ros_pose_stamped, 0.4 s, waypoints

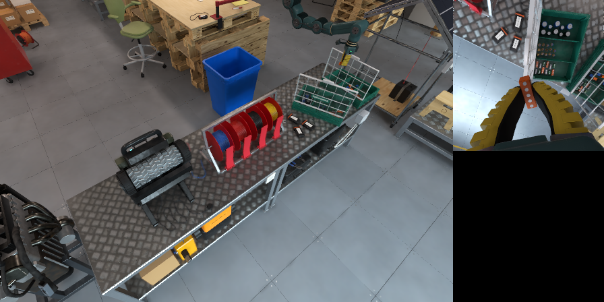R 549 -11 569, 0 0 -100, -67 74 0, 13. Base. Camera 1224 -1537 1492, -49 37 -79, 61 79 0
pose: {position: {x: 0.5492, y: -0.0111, z: 0.5695}, orientation: {x: -0.359, y: 0.933, z: -0.002, w: 0.002}}
gripper: {position: 0.0125}
base: {forward: 0.0000, left: 0.0000, turn_left: 0.000}

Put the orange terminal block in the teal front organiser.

pose: {position: {x: 0.5493, y: -0.0112, z: 0.5696}, orientation: {x: -0.360, y: 0.933, z: -0.002, w: 0.002}}
gripper: {position: 0.0099}
base: {forward: 0.0003, left: 0.0974, turn_left: 0.001}
